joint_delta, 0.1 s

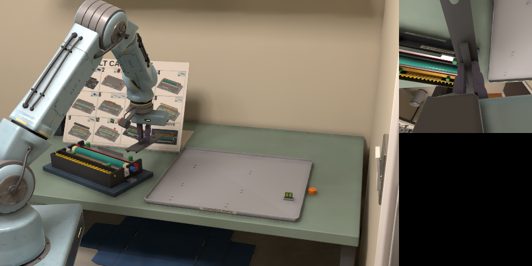R joints -41 41 28 98 -35 50 -10, 328 471 898, -2 7 -100, 96 -26 -4, 11. Torso joints 490. Base. Camera 447 -1078 1529, 3 93 -37, 100 -4 -2

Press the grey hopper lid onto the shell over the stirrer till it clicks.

R529482563561495469397489 B500500500
